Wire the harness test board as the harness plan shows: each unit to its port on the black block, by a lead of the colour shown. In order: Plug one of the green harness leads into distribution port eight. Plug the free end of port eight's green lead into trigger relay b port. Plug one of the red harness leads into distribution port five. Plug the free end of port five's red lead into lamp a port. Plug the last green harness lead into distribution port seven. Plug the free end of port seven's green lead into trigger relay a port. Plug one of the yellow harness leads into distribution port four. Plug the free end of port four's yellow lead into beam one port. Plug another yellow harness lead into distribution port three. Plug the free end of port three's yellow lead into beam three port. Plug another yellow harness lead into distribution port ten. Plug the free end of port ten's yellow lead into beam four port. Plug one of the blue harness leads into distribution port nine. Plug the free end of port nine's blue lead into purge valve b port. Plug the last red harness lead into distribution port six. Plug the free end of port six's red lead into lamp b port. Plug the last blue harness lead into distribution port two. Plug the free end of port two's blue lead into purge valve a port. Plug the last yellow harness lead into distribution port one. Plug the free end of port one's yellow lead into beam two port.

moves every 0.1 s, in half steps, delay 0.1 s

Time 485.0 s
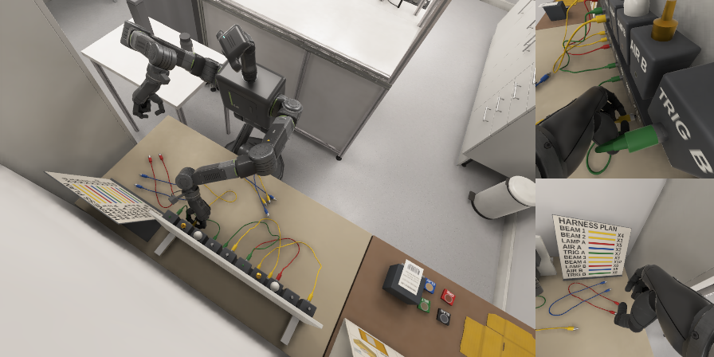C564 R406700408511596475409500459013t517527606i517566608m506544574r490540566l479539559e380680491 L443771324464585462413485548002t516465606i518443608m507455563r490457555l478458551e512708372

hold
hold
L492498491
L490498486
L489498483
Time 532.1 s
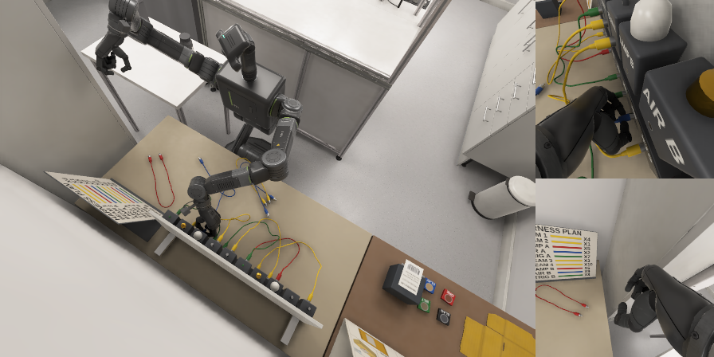C564 R376681439511596475409500459013t517527606i517566608m506544574r490540566l479539559e375688515 L454771317461586468415479548005t515467606i518440609m507455562r490458556l478458551e524709367

L524454534500504500500t501507501i499492499m500501505r500503503
L538438555500506500500t501503501i499495499m500501506r500502506l501502505
L549432572498508499500i500499500m500500506l501501503e566448504
Re501500498 L556430583500510500500t501499500m500500506l501501506e569446509
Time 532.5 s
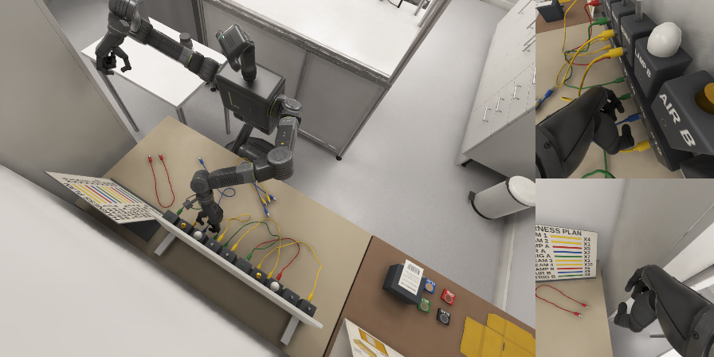C564 R377680439511596475409500459013t517527606i517566608m506544574r490540566l479539559e375688515 L458763324460586469416479551014t516473607i517433608m507456568r490460560l478460554e533702368

L555432585501512498500i500501500m500501505r500500502
L545442579501518498500r500500502l500501504
L529452569498526499500r500500502
L510472558497534501500r500500502
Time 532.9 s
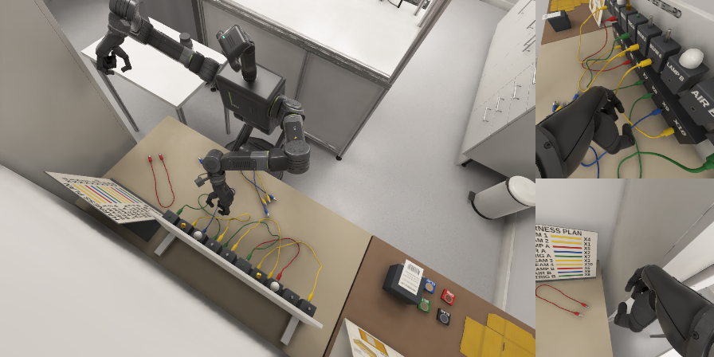C564 R377680439511596475409500458013t517527606i517566608m506544574r490540566l479539559e375688515 L467751340458586472421480559012t517472606i517434608m507457573r490460564l479461559e546694370

L496490547496538501500r500500502
L489504543496542501500
L488506542495542502500
L489506543495544502500
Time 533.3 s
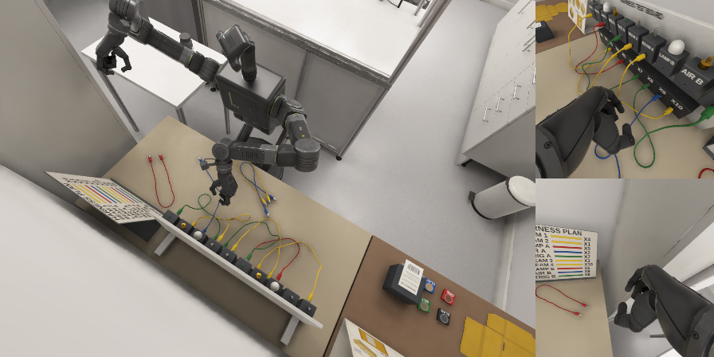C564 R377680439511596475409500459013t517527606i517566608m506544574r490540566l479539559e375688515 L466749349452585481439482577012t517472606i517434608m507457574r490460566l478461560e551694370

L488508540495542502500
L488508540496542501500
L486510540496542501500e523508500
L486508540495544502500e523508501
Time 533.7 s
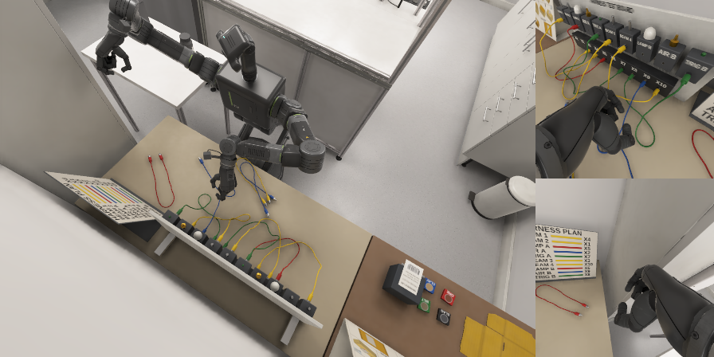C564 R377680439511596475409500458013t517527606i517566608m506544574r490540566l479539559e375688515 L463751357447585493462484591012t517472606i517434608m507457574r490460566l478461560e556696370

L486508540495542502500
L486508540497542503500
L486510540495542502500
L486510540495542502500
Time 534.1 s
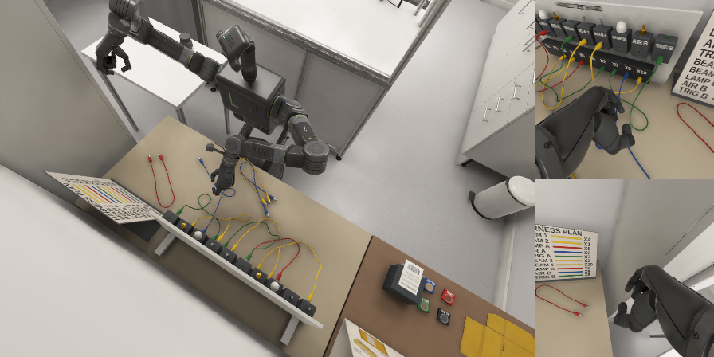C564 R377680439511596475409500458013t517527606i517566608m506544574r490540566l479539559e375688515 L460753365446584505490487599012t517472606i517434608m507457574r490460566l478461560e560699370

L486508540495544502500
L486508540495544502500
L484508539495542502500e511508499
L484508541495542502500
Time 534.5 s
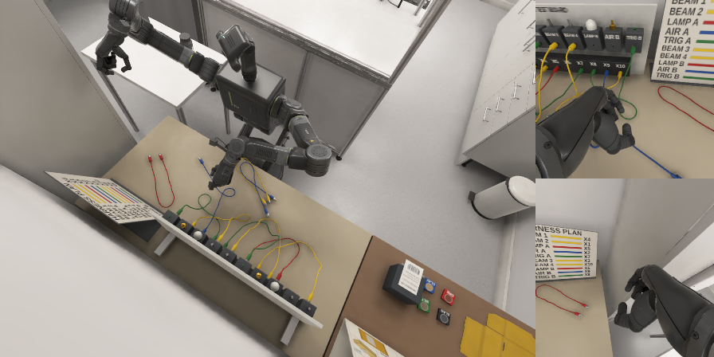C564 R377680439511596475409500459013t517527606i517566608m506544574r490540566l479539559e375688515 L457755373448584517518491598012t517472606i517434608m507457574r490460566l478461560e562701369

L484508541495542502500
L484510539495542502500
L484512541497542503500
L484514541497542503500
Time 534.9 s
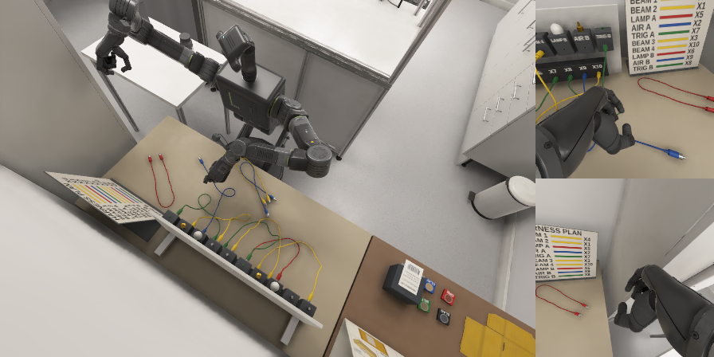C564 R377680439511596475409500459013t517527606i517566608m506544574r490540566l479539559e375688515 L453757381454584528544494590012t517472606i517434608m507457574r490460566l478461560e562703369

L483514543495544502500
L481518542495544502500e482500496
L481522544495542502500e477504494
L478530545497540503500e471504492
